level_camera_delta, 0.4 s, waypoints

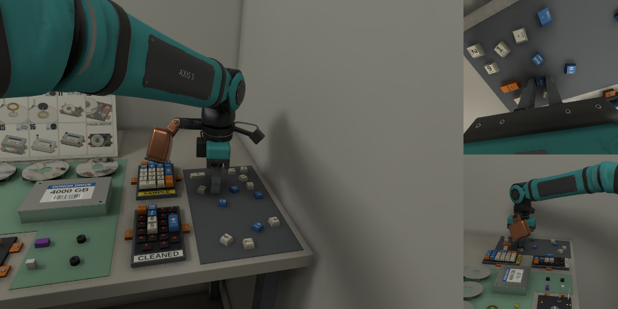R -13 365 571, 0 100 0, 9 0 -100, 21. Camera 379, 3 45 89, 100 -7 0

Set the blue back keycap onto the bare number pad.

R500491500500500500479
